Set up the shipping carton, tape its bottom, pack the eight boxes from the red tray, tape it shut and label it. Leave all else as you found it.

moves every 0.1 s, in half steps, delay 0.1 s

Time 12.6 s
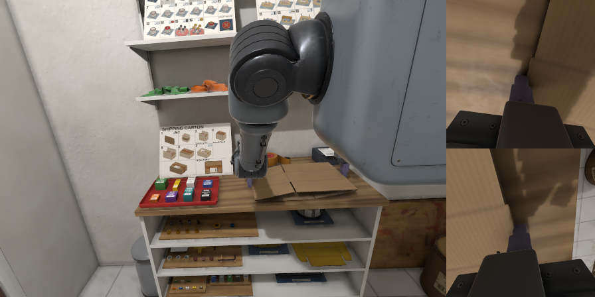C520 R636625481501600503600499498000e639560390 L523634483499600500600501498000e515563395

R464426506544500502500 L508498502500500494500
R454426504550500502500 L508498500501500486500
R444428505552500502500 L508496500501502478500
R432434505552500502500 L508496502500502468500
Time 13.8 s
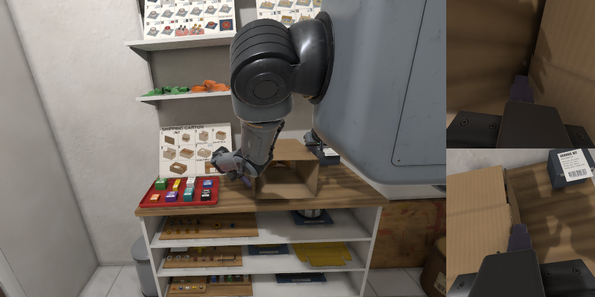C520 R591591484501570571600501498000e646571375 L524632483563577513578437499000e518560398

R418534502 L494494498510490455500
R486516501 L496494500507492470500
R552484500 L500496502503496486500
R594484499 L504496500
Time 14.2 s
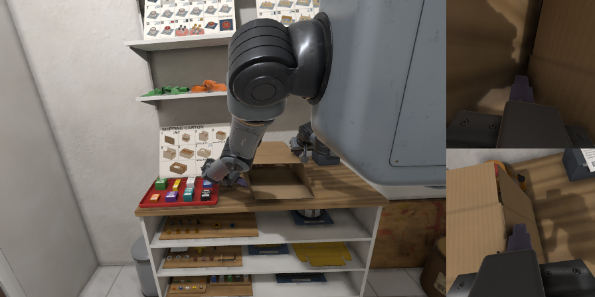C520 R581595484501571571600500498000e639568380 L522631483580556522558419499000e508557401

R604492499 L498494498
R602504499 L488490495
R602514499 L486484495
R600528501 L486482495
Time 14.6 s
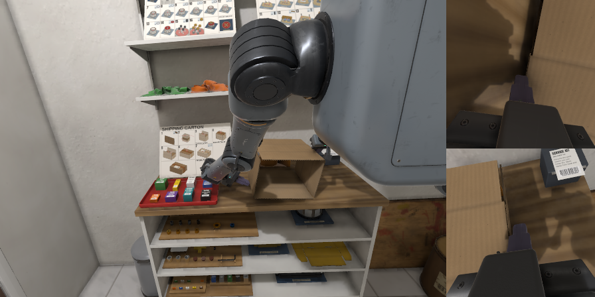C520 R607595483501571571600500498000e650574368 L520629483580556522557418499000e509557400

R596540499 L488482495
R588554500e522512459 L488482495
R584562498e522508465 L488484495
R584554492 L492488494
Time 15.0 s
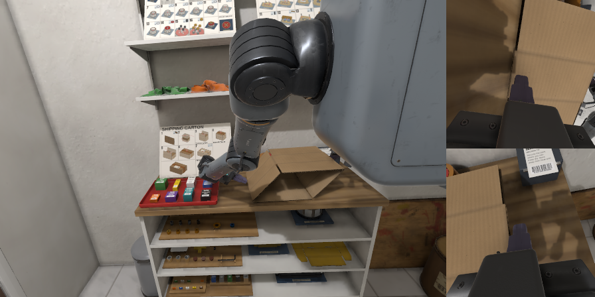C520 R625604483501571571600500498000e653576360 L518626482580556522557418499000e511557401

R577542484 L494492496
R547524488
R516508497
hold
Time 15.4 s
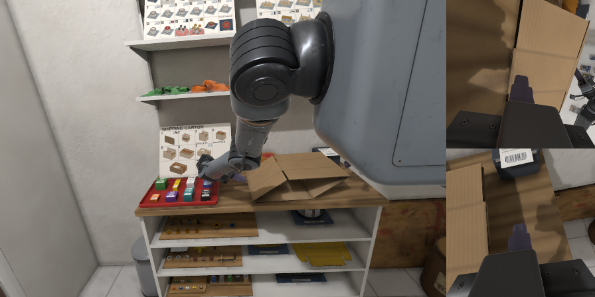C520 R638612481501571571600500498000e656578353 L517624481580556522557418499000e512557401

L498500500
hold
hold
R509494472502506496500 L479502485507518520500
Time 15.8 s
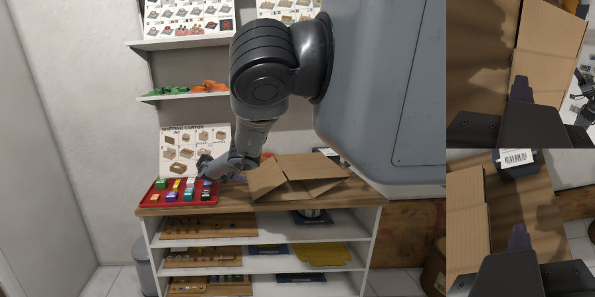C520 R638612481501571571600500498000e656578354 L517624481580556522557418499000e512557401

R519488443502512492500 L458502468514536541500
R523492431502516492500 L450504460516540547500
R523490435502516492500 L452504464514540547500
R523488437502516492500 L448502466514542547500
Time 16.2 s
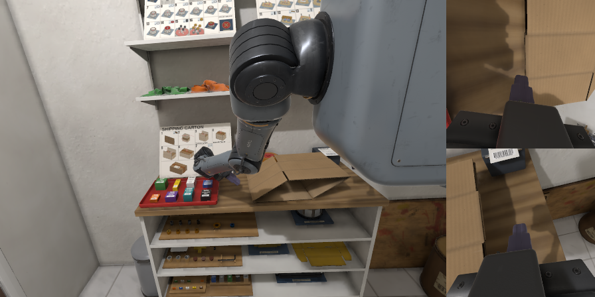C520 R641610469511569571599495489000e662578346 L508625474565575511575439475000e513559399

R521488437502514492500 L448500468516542545500
R519490439502514492500 L446500467516540547500
R519492445502514494500 L446500467514540547500
R516494451504512496500 L447500471514540547500
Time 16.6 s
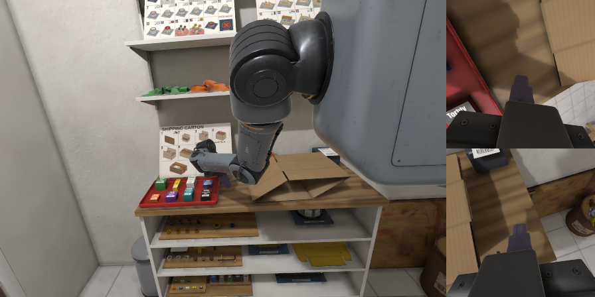C520 R646607455523568570597490478000e674574340 L496625467536593505579473445000e514564393

R508496458504510498500 L445498473514540545500
R504498462506510502500 L445496471514540545500
R500498468508510504510e508496498 L443494473516540547500e442536417
R495502470510510506506e502500494 L443494473516542549500
